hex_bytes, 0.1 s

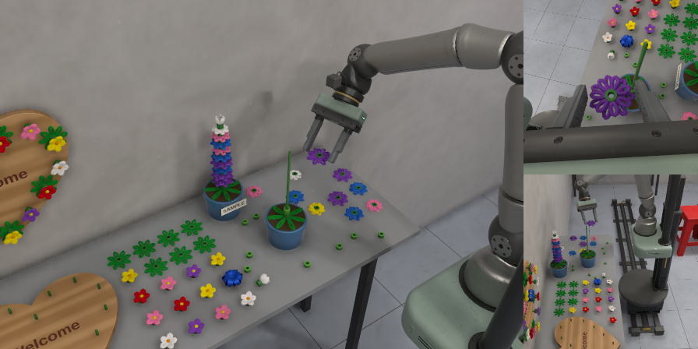R 139 783 967, -43 71 -55, -79 0 62, 57. Camera 1050, 1 66 75, 100 -1 0

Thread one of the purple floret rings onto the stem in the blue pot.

8D787B7FB80080080089E
